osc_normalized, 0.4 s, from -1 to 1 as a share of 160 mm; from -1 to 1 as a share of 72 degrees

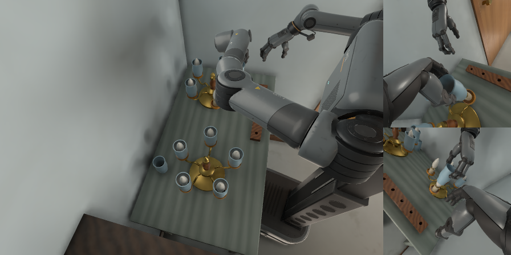R 341 -409 249, 0 -1 -100, 88 48 0, 76, tips 16 0 124, 28 93 125, 6 93 124, -13 40 66. L 469 -271 263, 0 1 -100, 23 97 1, 44, tips 16 -15 123, 26 -76 125, 6 -76 125, -14 -43 57. Base. Camera 252 499 1018, 30 -42 -86, -89 -46 -8

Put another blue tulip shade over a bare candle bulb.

[0.000, 0.000, 0.000, 0.000, 0.000, 0.000, -0.59, 0.000, 0.000, 0.000, 0.000, 0.000, 0.000, 0.000, 0.000, 0.000, 0.000, 0.000, 0.000, 0.001, -0.001, -0.307, 0.000, 0.000, 0.000, 0.38, 0.000, 0.000, 0.000, 0.000, 0.000, 0.000, 0.000, 0.000, 0.000, 0.000, 0.000, 0.000, 0.000, 0.000, 0.000]
